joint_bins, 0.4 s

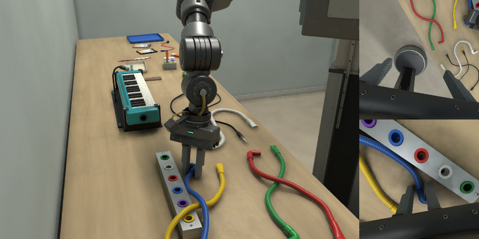R joints 83 26 -109 65 -59 -3 130, 652 -280 16, 17 1 -99, 3 -100 0, 24. L joints 132 -6 -107 90 -67 41 -171, 456 -42 363, 0 0 -100, 0 -100 0, 110. Torso joints 752. Camera 1294 89 512, -76 -48 -43, -52 85 -2

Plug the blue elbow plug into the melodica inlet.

128 128 128 128 128 128 128 0 128 128 128 128 128 128 128 255 128
